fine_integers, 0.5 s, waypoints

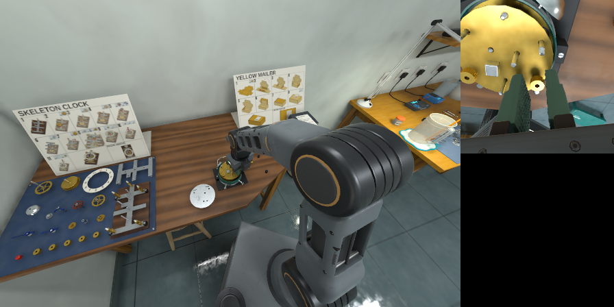R 363 258 80, 1 0 -100, 80 -60 0, 20. Base. Head 17 52. Camera 12 189 643, 59 18 -79, 29 -96 0
36331,25795,8007,-28127,-13966,-98,1975,0,0,0,2976,9090

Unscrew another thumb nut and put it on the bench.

36358,25709,7298,-28120,-13973,-118,0,51,1,0,2973,9089
